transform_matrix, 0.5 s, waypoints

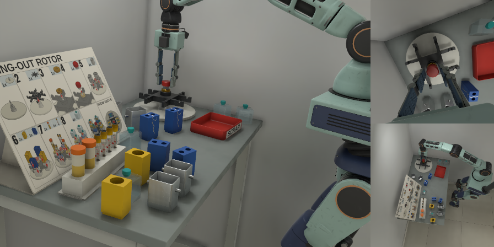R 701 1 126, 1 0 -100, -98 -19 -1, 43. Base. Camera -206 1130 468, 55 -77 -33, -79 -60 9
matrix: 0.187 -0.982 0.006 0.701 -0.982 -0.187 -0.001 0.001 0.002 -0.006 -1.000 0.126; gripper: 0.043
base: 0.000 0.000 0.000

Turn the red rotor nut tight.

matrix: 0.884 -0.468 0.000 0.701 -0.468 -0.884 -0.002 0.000 0.001 0.002 -1.000 0.126
